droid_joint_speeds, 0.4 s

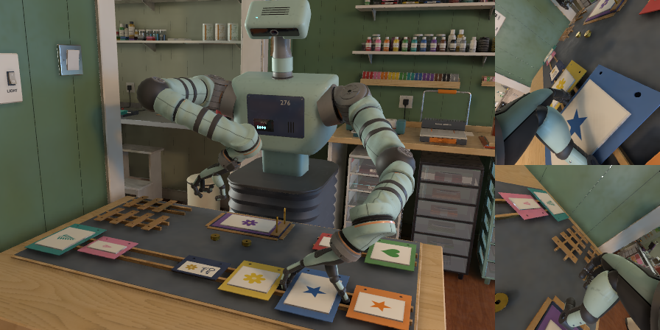R joints 101 31 -96 112 -136 134 -38, 376 -94 873, 1 -2 -100, 1 -100 2, 24, tips 13 14 90, 13 65 92, 5 37 62. L joints 61 43 -39 46 127 -91 -63, 606 271 794, 8 -2 -100, -1 100 -2, 81, tips 13 23 96, 18 -101 97, 3 -101 98. Torso joints 212. Base. Camera 1405 454 1267, -89 -38 -24, -39 92 2

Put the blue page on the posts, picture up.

[-0.05, 0.62, -0.23, 0.18, -0.15, -0.28, -0.27, 0.70, 0.000, 0.000, 0.000, 0.000, 0.000, 0.000, 0.000, 0.000, 0.000, 0.00, 0.01, 0.00, 0.02, 0.00, 0.00, 0.01, 0.00, 0.000, 0.000, 0.000, 0.000, 0.000, 0.000, 0.000, 0.000, 0.000, -0.004, 0.000, 0.000, 0.000]
